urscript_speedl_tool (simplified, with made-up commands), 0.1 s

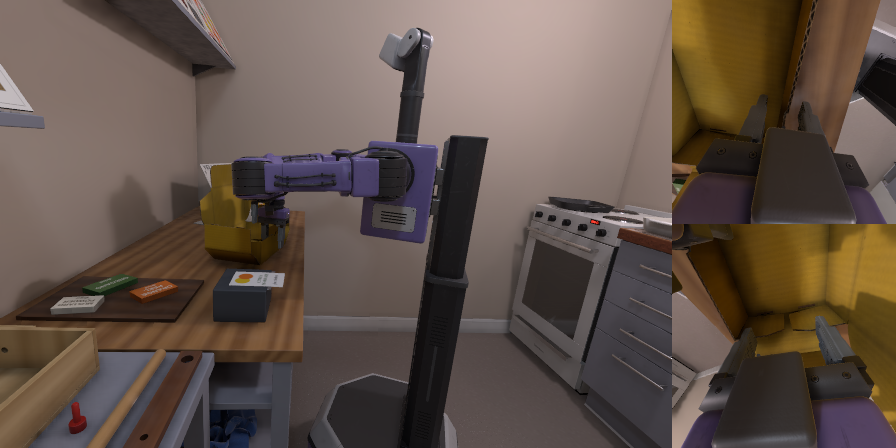R -243 292 1189, -1 100 1, -99 -1 16, 85. L -193 335 1054, -1 100 0, 98 1 -18, 46. Base. Camera 377, 2 23 97, 100 -7 0

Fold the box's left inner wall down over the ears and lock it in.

right: speedl(in_tool([0.000, 0.000, 0.000, 0.00, 0.00, 0.00]), a=5)
right: rq_move(21)
left: speedl(in_tool([-0.023, 0.006, -0.212, 0.02, 0.01, -0.17]), a=5)
left: rq_move(131)
set_base([0.000, 0.000, 0.00])
